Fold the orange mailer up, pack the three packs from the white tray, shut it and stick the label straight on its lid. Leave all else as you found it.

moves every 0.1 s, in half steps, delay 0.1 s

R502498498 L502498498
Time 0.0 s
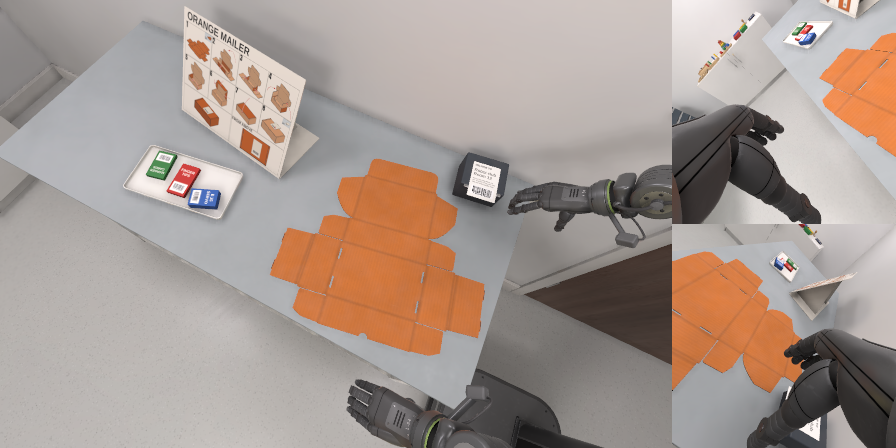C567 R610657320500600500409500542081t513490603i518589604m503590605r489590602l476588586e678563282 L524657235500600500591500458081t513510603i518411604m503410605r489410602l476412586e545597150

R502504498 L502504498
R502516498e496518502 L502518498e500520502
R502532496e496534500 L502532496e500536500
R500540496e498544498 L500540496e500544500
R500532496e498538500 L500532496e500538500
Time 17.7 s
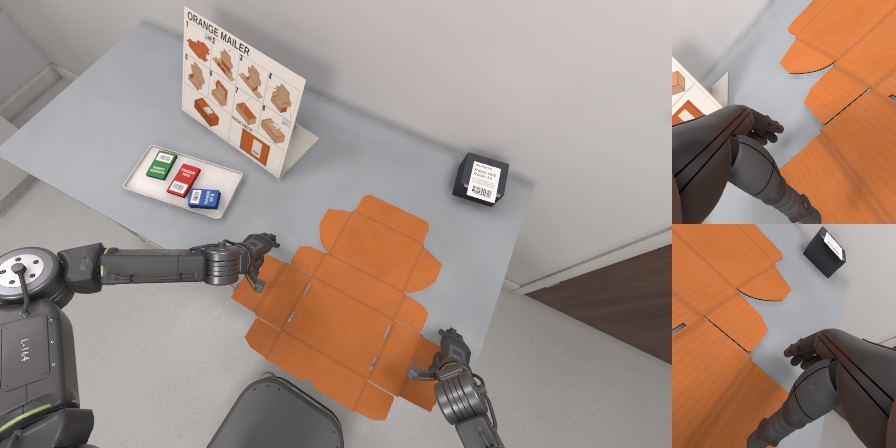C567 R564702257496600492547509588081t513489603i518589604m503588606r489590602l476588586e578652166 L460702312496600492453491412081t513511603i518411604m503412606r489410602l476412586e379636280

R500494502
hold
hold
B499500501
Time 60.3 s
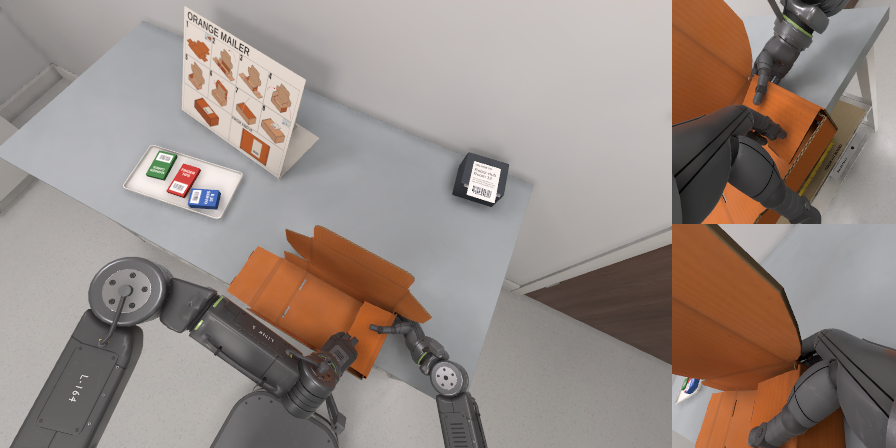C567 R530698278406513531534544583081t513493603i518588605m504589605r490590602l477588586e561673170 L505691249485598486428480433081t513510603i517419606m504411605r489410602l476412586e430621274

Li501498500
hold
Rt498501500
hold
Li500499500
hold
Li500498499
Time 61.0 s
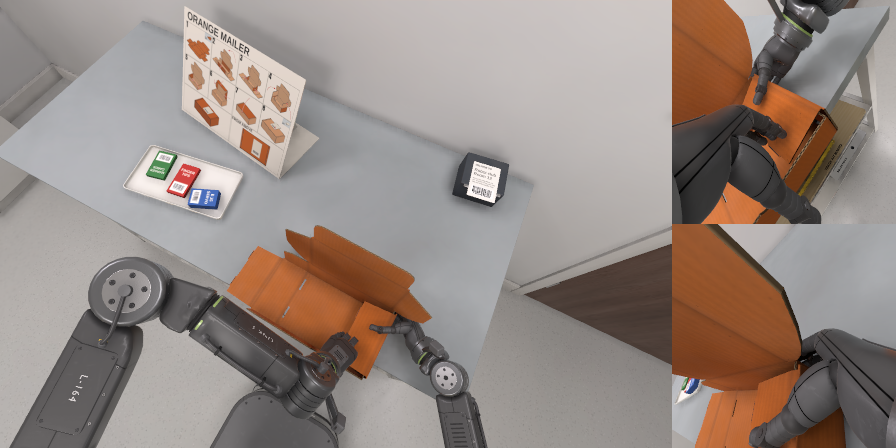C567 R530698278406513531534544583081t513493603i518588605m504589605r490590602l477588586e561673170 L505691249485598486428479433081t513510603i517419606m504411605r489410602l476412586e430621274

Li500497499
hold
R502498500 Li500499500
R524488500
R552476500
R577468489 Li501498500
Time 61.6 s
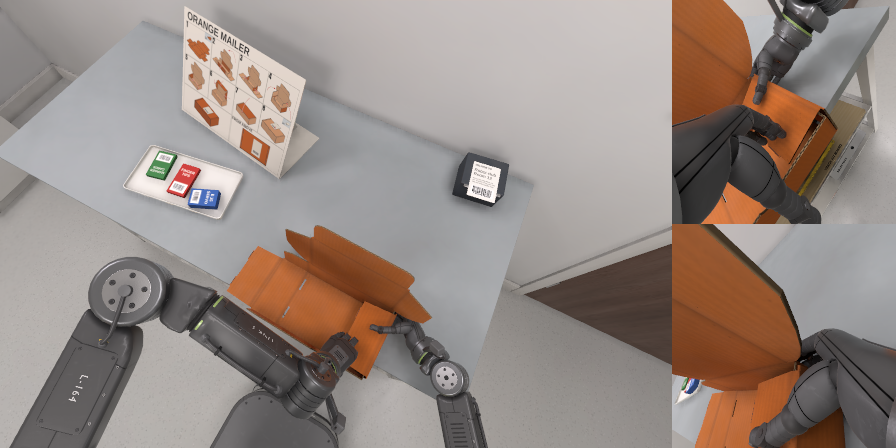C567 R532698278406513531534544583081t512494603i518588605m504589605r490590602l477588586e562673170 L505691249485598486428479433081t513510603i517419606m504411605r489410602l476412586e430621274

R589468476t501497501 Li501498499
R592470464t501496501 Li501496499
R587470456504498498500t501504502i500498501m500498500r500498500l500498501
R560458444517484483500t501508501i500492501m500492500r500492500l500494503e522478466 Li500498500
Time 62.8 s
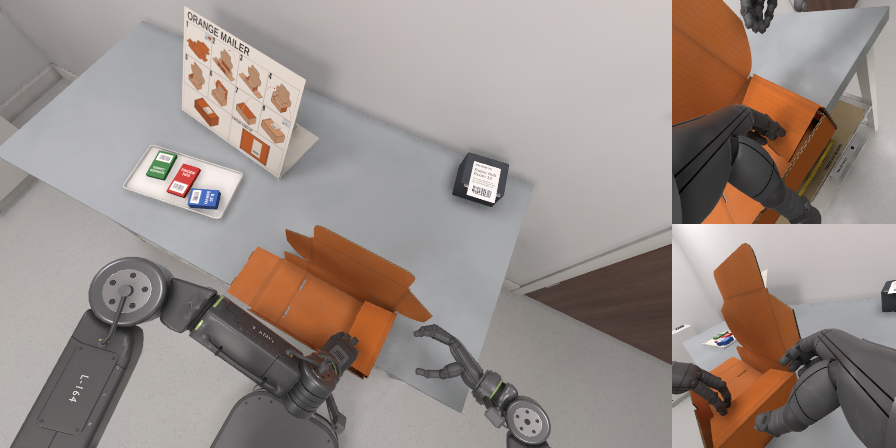C567 R545677253416554504495485599057t513506605i518575605m503576605r490576602l477578591e569665157 L505691249485598486428479433081t513510603i517417606m504411605r489410602l476412586e430621274

R408514532564440438500 Li501499499
R407528544562440438500
R411536548564442438500e472516582 Li500498499
R429550543564442436500
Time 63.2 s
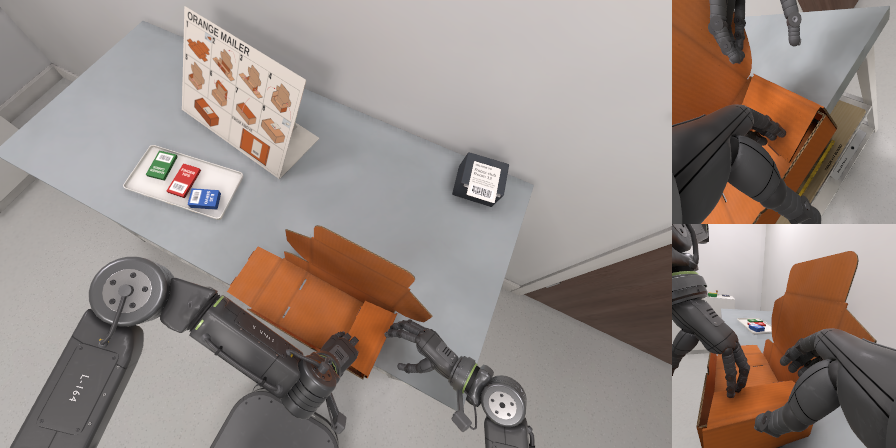C567 R532681258438579503456463582059t513504605i518575606m503575605r490576602l477577591e566668168 L505691249485598486428479433081t513510603i518417605m504411605r489410602l476412586e430621274

R454558533562444438500 Li500499500
R477560520549456451500
R494554506534470466500 Li500501500
R502548498519484481500
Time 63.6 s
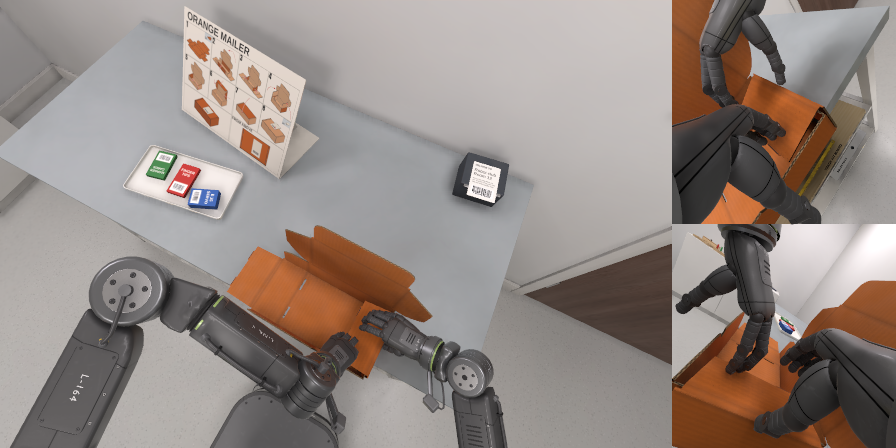C567 R526690264463592515424461552060t513503605i518575606m503575605r490576602l477577591e562670174 L505691249485598486428479433081t513510603i517417605m504411605r489410602l476412586e430621274

R506542494 L494498500i500501500
R504528494 L467486518500502500500i500502501
L433470541
R500504498500500500500 L400472563500502500500i500503501
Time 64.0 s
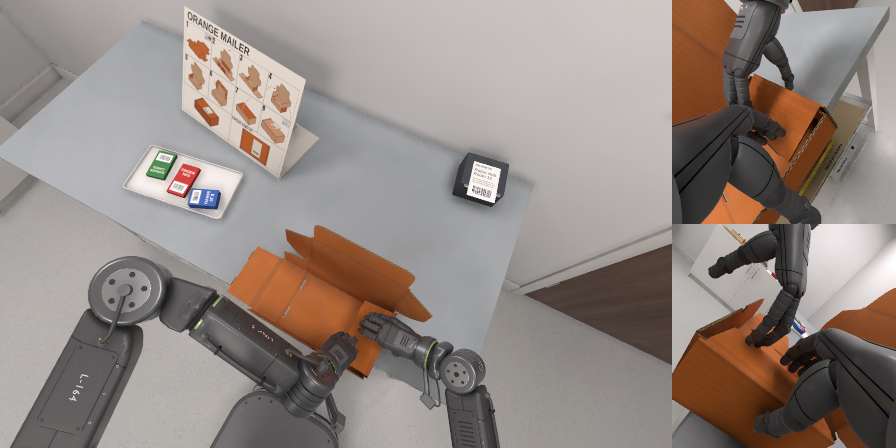C567 R527696263468593519419463546060t513503605i518575606m503575605r490576602l477577591e562672173 L503690250485598486428479434081t513510603i518417606m504411605r489410602l476412586e425620275

L383486574500502500500i500498500e364486511
L390526570500504502500i500494498
L410562560i500493498
L441590540500504502500
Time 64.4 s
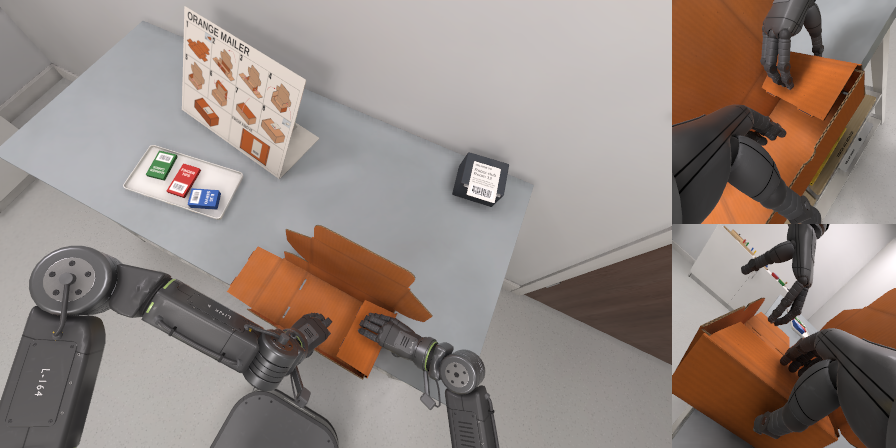C567 R527696263467593519419462546060t513503605i518576606m503576605r490576602l477577591e562672173 L487690262485598486427480435081t513510603i518415606m504411605r489410602l476412586e406620276

L467600522i500496499
L485594509500502500500
L494580502500502500500
L498554500e510526501
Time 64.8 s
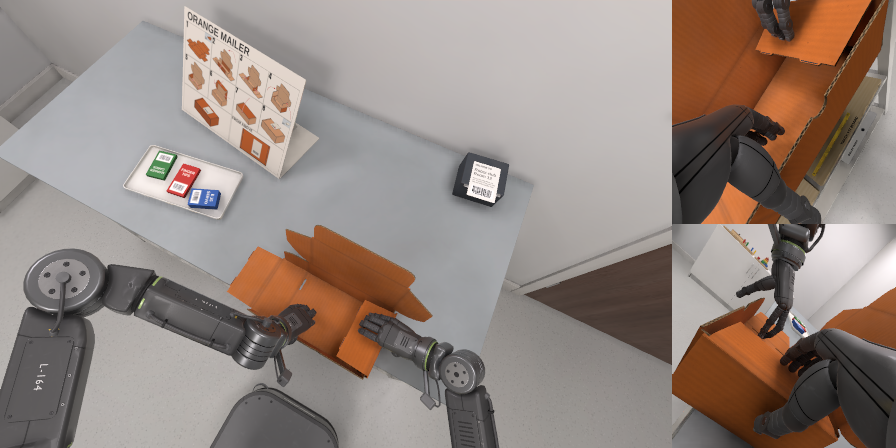C567 R527696263467593519419462546060t513503605i518576606m503576605r490576602l477577591e562672173 L481705266484598486426479436081t513510603i518412605m504411605r489410602l476412586e403629277

Le508510501
Re500498504 Lm500498501
hold
Lm500497502
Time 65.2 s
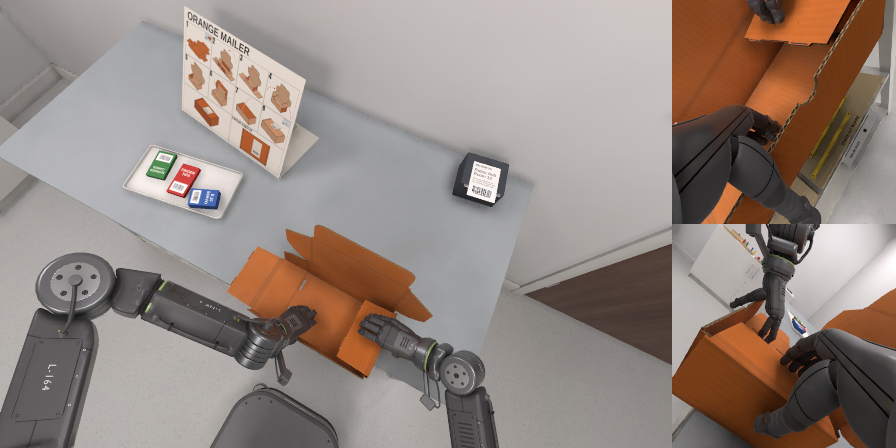C567 R527696263467593519419462546060t513503605i517576606m503576605r490576602l477577591e562672173 L482708266486598488425482436081t513510603i518411604m503412604r489410602l476412586e404629277

Lm500496502
hold
Rm501499500 Lm500495502
Lm500494502
Lt500501500
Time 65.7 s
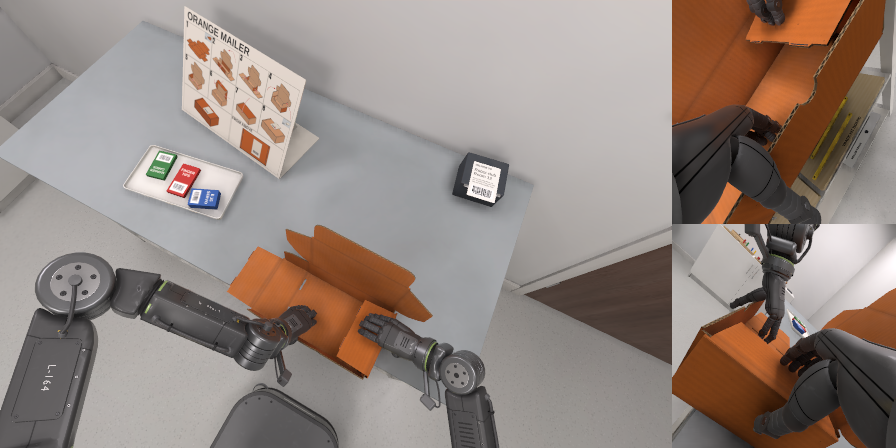C567 R527696263467593519419462546060t513503605i517576606m504576605r490576602l477577591e562672173 L482708266487599489425483436081t513511603i518411604m503413606r489410602l476412586e404629277

Rm500499500 Lm500493501
Lm500492501
Ri500500499
R496502498498500498500t500502500i500498500r500497500l500497501 Lt500499500m500491500
R485506491495498492500t500503500i500495500m499500500r500495500l500495501 L496518498
R477510484493498486500i500494500 Lt500499500m500490499
R479520485489498481500t499503500i500499500r500495500l500495500
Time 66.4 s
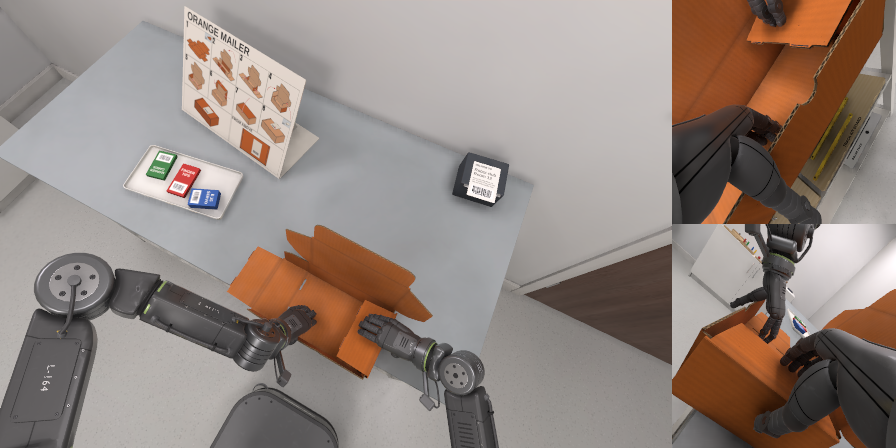C567 R526697262469593518419464546057t513505605i517574605m503576605r490573602l477573592e562671173 L482708266487599489425483436081t513510603i518411604m503413606r489410602l476412586e404629277

R487528491489498479500t499506500i500501500r500495500l500496500 Lm500489499
R498534494489498481500t501507500i500496500m501498500r500497500l500498500 Lm500489499
R506536496491498485500i500494500r500499500 Lm500488499
R512536493493494486500i500492500m501497500r500499500
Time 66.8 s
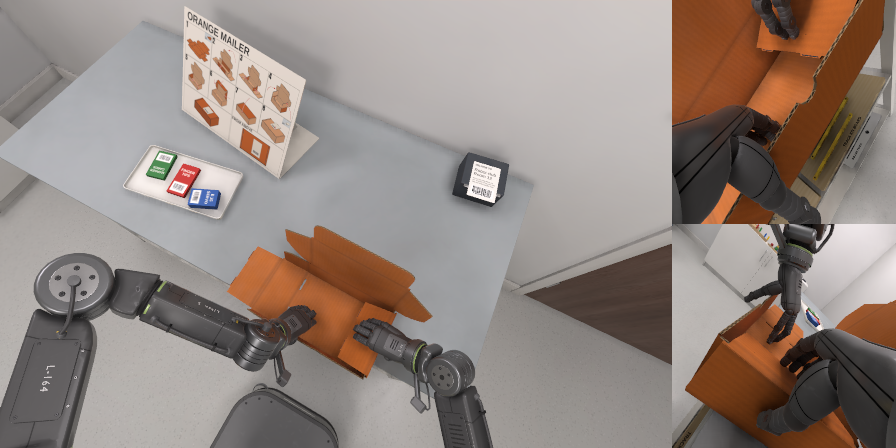C567 R525700260479597512415476547052t512509605i517572605m503575605r490569602l477569592e562670174 L482708266487599489425483436081t513510603i518411604m504413606r489410602l476412586e404629277

R516534493493490488500t501504500i501493500m500496500r500498500l500498500 Lm500487498
R514526493495490492500t500505499m500495500r500499500l500496500
R512516495t500505499i501495500r500499500l500496500
R510508495t499505499i500494500m500496500r500499500l500496500 Lm499486498
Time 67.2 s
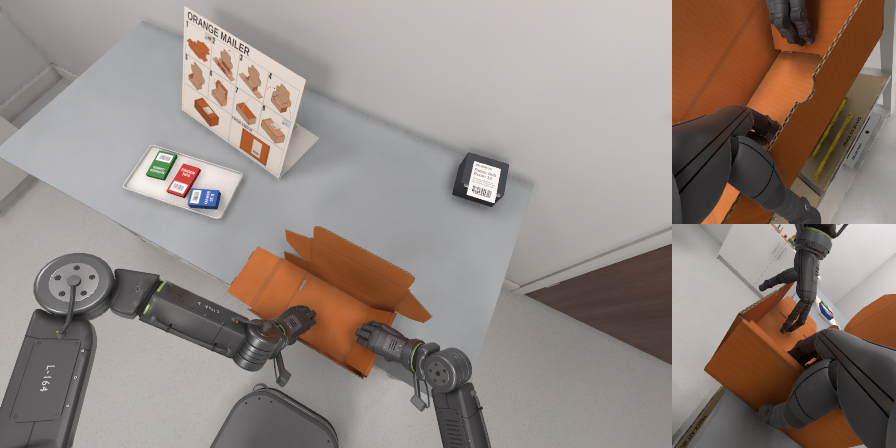C567 R527705259484598508412482544042t514514604i518567605m504570605r490568602l477567592e562670175 L481708266487599489425483436081t513510603i518411604m504412605r489410602l476412586e404629277

R510504495500498498500t500505500i500493500m500496500l500496500
R510502495t500506499i500492499m500496499r500499500
R508500497t500507499i500491499m500496499r500499500l500497500 Lm499486498
R506498498t500508499i500490499m500495500r500498500l500497500 Lm499485498
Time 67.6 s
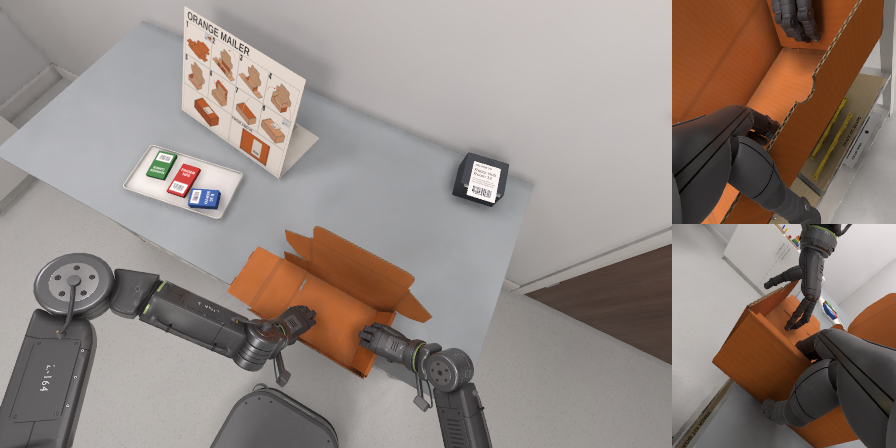C567 R528706258484598508411482543032t513520604i517564605m504566605r490567602l477563592e562670174 L481708266487599489425483436081t513510603i518411604m504412605r489410602l476412586e404629277

Rt500507499i500490499m500496500l500497500
R504496500t500507499i500490499m500496500r500498500l500496500
R504496500t501508498i500489498m500495499r500498500l499496500 Lm499484498
R504494500t501508497i500488497m500495499r500498500l499496500
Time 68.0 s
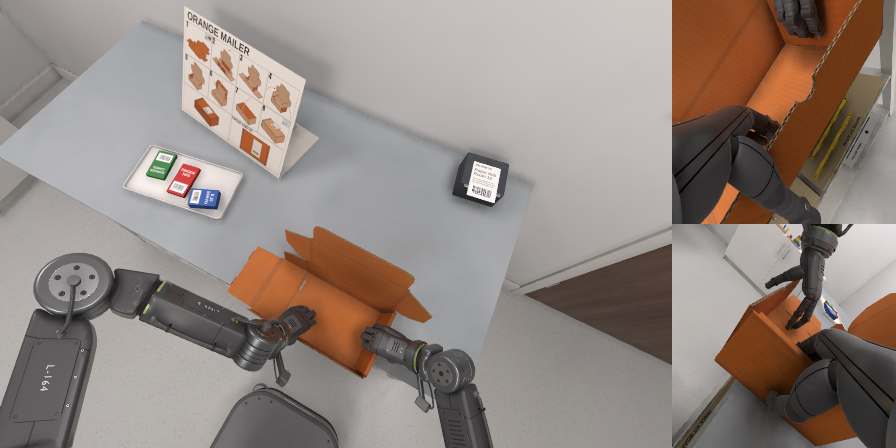C567 R528706258485598508411483543020t513528603i518560606m504561605r490565602l477559592e562670174 L481708266487599489425483436081t513510603i518411604m504412605r489410602l476412586e404629277

Rt501509497i500487497m500495499r500498500l500496500 Lm499484497
R504494500t501510497i500486497r500498500 Lm498484497
Rt501511496m500496499r500497500
R502492500t501514495i499486496m500495499
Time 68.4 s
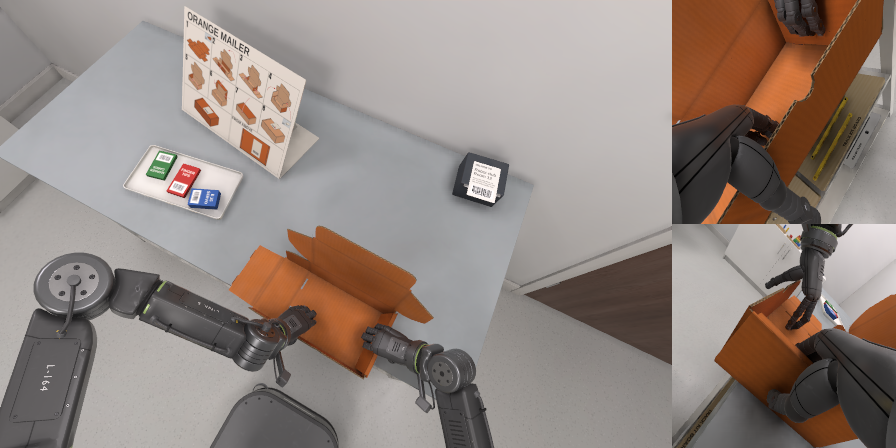C567 R529705258485599508411483543017t514528603i518558606m504559604r490563602l477555592e563670174 L482708266487599489425483436081t513510603i518411604m504410605r489410602l476412586e404629277

R502492500t501515494i499485495m500495499r500497499
R504492500t501516494i499484495m500494499r500497499l500498500
R504490500t502518493i500484495 Lm498486497
Rt502519492i500484495r500498500
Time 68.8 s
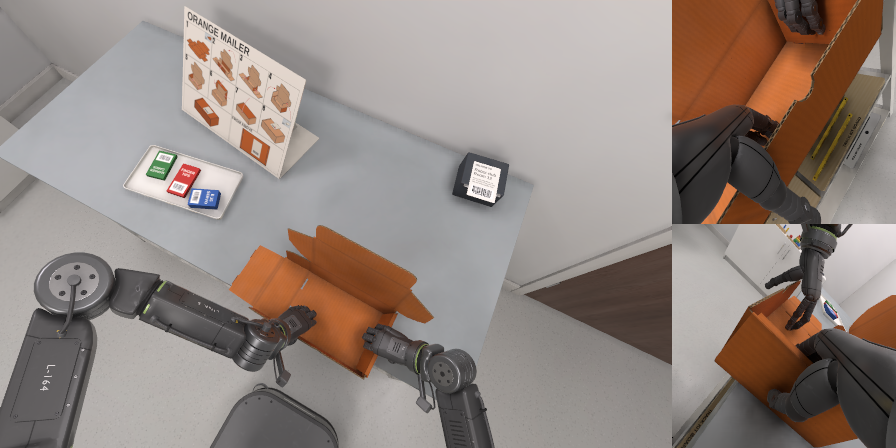C567 R529705258485599508411483543015t513529603i517557605m503557605r490559601l477554592e563670174 L482708266487599489425483436081t513510603i518411604m504409605r489410602l476412586e403629277

Rt502520491i500483495m500494498r500498500l500498499 Lm497487497
Rt502521491i499483495l500497499
Rt503522490i499483494m500494498r500498500 Lm497488498
Rt503523489i499482494m500494499r500498500l500499500
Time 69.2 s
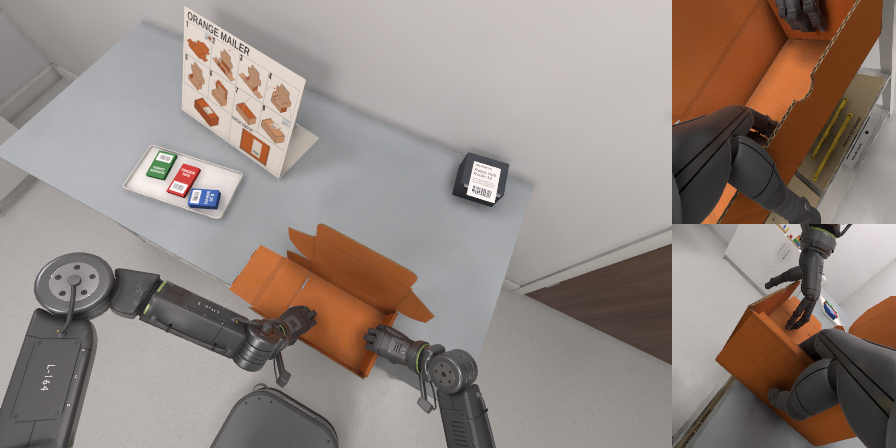C567 R529705258485599508411483543010t513531603i518554605m503554604r490557601l477553591e563670174 L482708266487599489425483436081t513510603i518411604m504409605r489410602l476412586e403629277

Rt503524488i499482494m500494499r500498500l500499500
Rt503525487i499482494m500494499r500498500l500499500 Lm498489498
Rt504527486i498482493m500494498r500498500
Rt504528484i499481492m501494498r500498500l501499500
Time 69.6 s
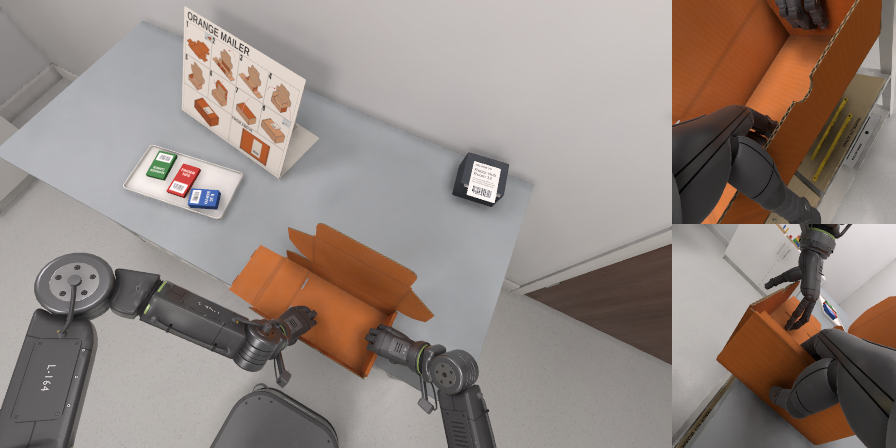C567 R529705257485599508411483543005t513533603i518550605m503550604r490555601l476551591e563670174 L482708266487599489425483436081t513510603i518411604m503409605r489410602l476412586e403629277

Rt505529483i499481492m501492497r500497500l501499500
Rt506530483 Lm498490499
Rt507531481i503480491r500497499l500499500 Lm499491499
R498498502t507531482m500492496r500497499l499499500
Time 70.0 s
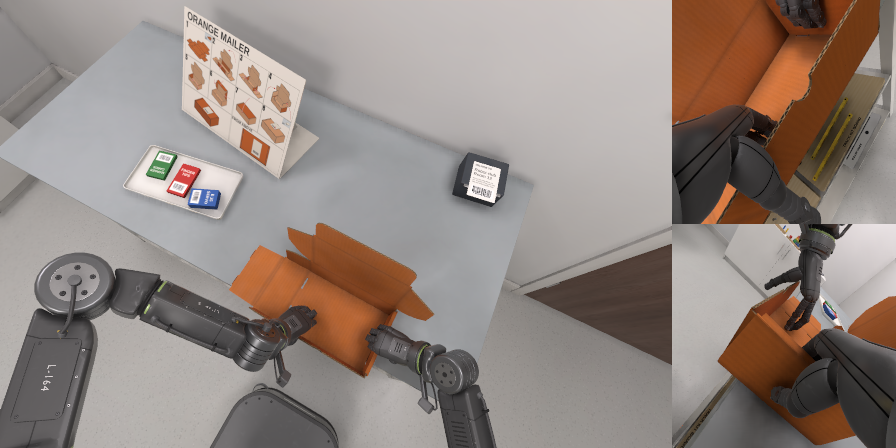C567 R529705258485598508411483543004t511533603i515549605m504550605r490551601l477551592e563670174 L482708266487599489425483436081t513510603i518411604m503408604r489410602l476412586e403629277

R496506500500500502500t506526486i502483493m500493497r500498500
R496516500t505522490i501486495m500495498r500500501 Lm499491500
R496522500502500504500t504519492i500488496m500496499 Lm499492500
R496528500t503517493i499489496m500497499r500499500
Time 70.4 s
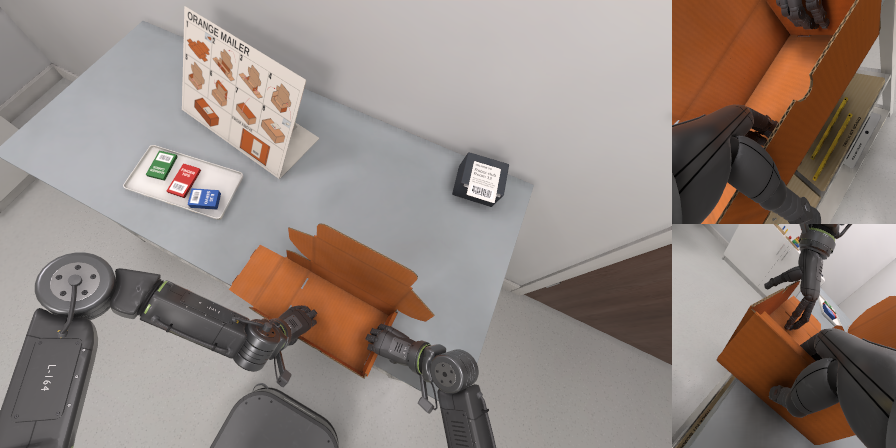C567 R530705258484598509412481543004t513533603i519549606m504549604r490551602l476551592e562670174 L482708266487599489425483436081t513510603i518411604m503408605r489410602l476412586e404629277

R496536500500500504500t503516494i498490497
R496542500500500506500t502514495i499488496l501499500 Lm499494500
R498542500503500510500t502513495i499488496
R500534500505500514500i499489496 Lm500495500
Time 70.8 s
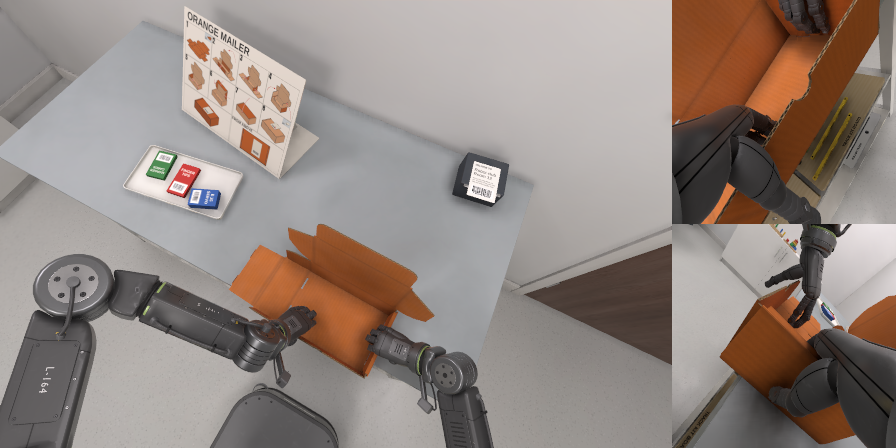C567 R529707258481598511412478542004t513532603i518548606m503549604r490550601l476551592e562672173 L481708266487599489425483436081t513510603i518411604m503407605r489410602l476412586e404630277

R500534500505500516500t501513495 Lm500496500
R502534500505500518500i499491496
Lm499498501
Lm499499501
